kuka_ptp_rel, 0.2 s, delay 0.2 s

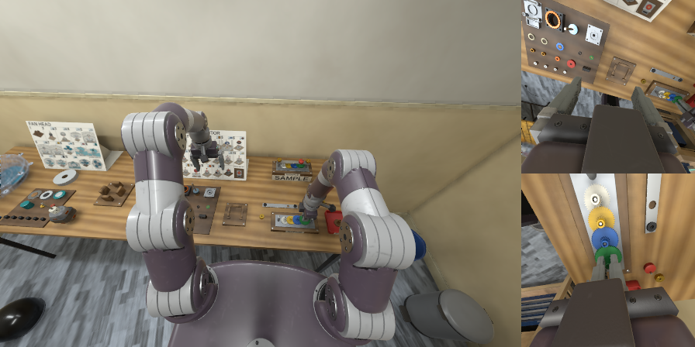R joints -2 33 42 90 0 15 -89, 417 -175 76, 1 0 -100, 100 3 1, 11. L joints 10 31 6 87 0 56 0, 503 268 306, 0 0 -100, 18 -98 0, 94. Torso joints 790. Base. Camera 19 7 861, 64 6 -77, 9 -100 0

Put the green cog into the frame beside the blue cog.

R: PTP_REL {A1 -0.03, A2 0.10, A3 -0.07, A4 -0.11, A5 -0.07, A6 0.18, A7 0.09}
R: GRIP(25.7)
